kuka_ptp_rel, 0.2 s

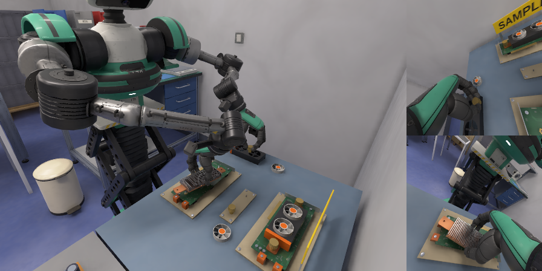R joints 85 17 -99 69 120 -92 -117, 419 -26 65, 0 1 -100, -97 23 0, 44, tips 15 16 124, 24 74 125, 7 75 126, -10 43 56, -22 42 51. L joints 56 57 -70 123 30 -88 87, 454 200 80, 0 0 -100, -91 -41 0, 11, tips 16 -34 124, 24 -59 125, 6 -60 125, -10 -43 56, -22 -41 51. Torso joints 316. Base. Camera 753 -405 471, -57 67 -47, 76 66 1

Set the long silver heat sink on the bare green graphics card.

R: PTP_REL {A1 -0.13, A2 -5.27, A3 -0.94, A4 -2.84, A5 -1.37, A6 -2.90, A7 -5.56}
R: GRIP(28.9)
R: SET_thumb({thumb_x -0.5, thumb_y -7.0, thumb_z 4.0})
R: SET_index({index_x 0.1, index_y 3.6, index_z 1.6})
R: SET_middle({middle_x -0.4, middle_y 3.6, middle_z 2.1})
L: PTP_REL {A1 0.09, A2 -0.02, A3 0.04, A4 0.05, A5 0.07, A6 -0.12, A7 -0.02}
L: GRIP(0.0)
L: SET_thumb({thumb_x 0.1, thumb_y 0.4, thumb_z 0.9})
